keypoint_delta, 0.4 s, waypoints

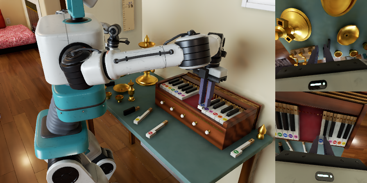R 269 523 839, -3 100 -5, 58 -2 -82, 20. L -181 588 1306, -19 98 -2, 48 7 -87, 24. Base. Camera 658, -1 48 87, 100 2 0

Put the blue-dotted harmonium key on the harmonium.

R501501499490499515507499490 L501499500 B500500500
